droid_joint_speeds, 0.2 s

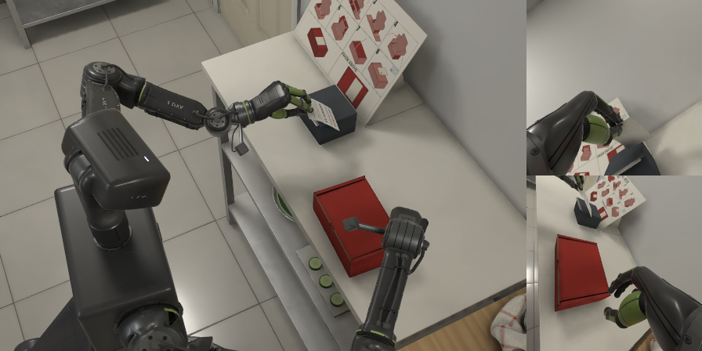R joints 86 32 -78 84 86 -60 -1, 575 -55 991, 2 3 -100, 61 79 4, 25, tips 15 27 124, 24 67 125, 6 67 125, -9 40 66, -21 39 60. L joints 8 79 -30 119 -50 -38 121, 532 358 1010, 87 -3 -49, -49 3 -87, 0, tips 15 -39 124, 24 -49 125, 6 -51 125, -10 -40 59, -21 -40 53. Torso joints 397. Base. Camera 89 -696 2244, 18 58 -80, 95 -32 -2

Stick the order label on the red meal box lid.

[0.00, 0.01, 0.00, 0.00, 0.01, 0.00, -0.01, 0.73, 0.000, 0.000, 0.000, 0.000, 0.000, 0.000, 0.000, 0.000, 0.000, 0.000, 0.000, 0.000, 0.000, 0.000, 0.000, 0.55, 0.19, -0.13, 0.07, 1.19, 0.76, -0.78, 1.00, 0.000, 0.000, 0.000, 0.000, 0.000, 0.000, 0.000, 0.000, 0.000, 0.000, 0.000, 0.000, 0.000, 0.000, 0.000, 0.000, 0.000, 0.000, 0.00]
